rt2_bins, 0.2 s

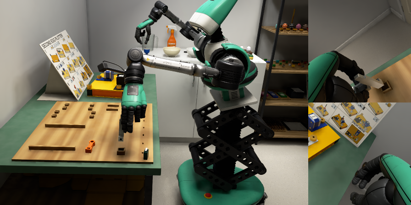R 470 -251 1055, -3 5 -100, 99 11 -2, 13, tips 15 33 124, 24 61 125, 6 61 125, -10 40 66, -21 39 59. L 502 643 953, 1 -1 -100, 3 -100 1, 13, tips 15 -32 124, 23 -60 125, 7 -60 125, -10 -42 56, -22 -42 51. Base. Camera 447 1470 1378, -3 -92 -38, -100 2 3

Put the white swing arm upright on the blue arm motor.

0 148 141 130 149 140 129 222 128 128 128 128 128 128 128 128 128 128 128 128 128 128 128 129 117 155 128 128 112 254 128 128 128 128 128 128 128 128 128 128 128 128 128 128 128 128 128 128
